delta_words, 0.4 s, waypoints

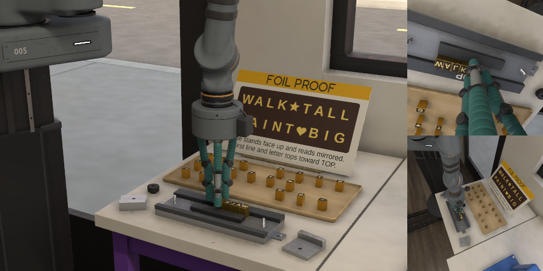R 24 543 1151, 0 100 0, -87 0 -50, 20. Camera 587, 0 34 94, 100 1 0

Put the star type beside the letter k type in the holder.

R right 2 down 5 near 1 tipaway 0 close 6
